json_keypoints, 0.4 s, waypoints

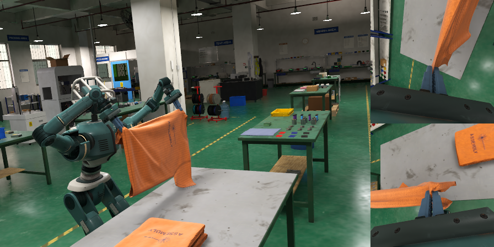R 433 -249 1239, 48 23 -85, 11 -97 -20, 4. L 435 348 1244, 50 -7 -86, -86 -1 -50, 3. Base. Camera 1489 -1554 1512, -47 87 -16, 88 46 -9
{"right": {"points": [375.6, -276.3, 1340.1, 432.0, -237.0, 1241.1, 434.7, -260.1, 1236.3]}, "left": {"points": [374.8, 356.2, 1347.5, 425.0, 347.9, 1238.3, 445.2, 348.0, 1250.0]}, "base": [0.0, 0.0, 0.000]}

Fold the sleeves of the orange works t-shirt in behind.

{"right": {"points": [316.3, -277.6, 1380.1, 383.4, -233.8, 1290.0, 387.1, -254.9, 1285.3]}, "left": {"points": [314.0, 367.2, 1386.3, 376.7, 354.7, 1284.0, 396.3, 354.9, 1299.0]}, "base": [-0.1, 0.1, 0.000]}
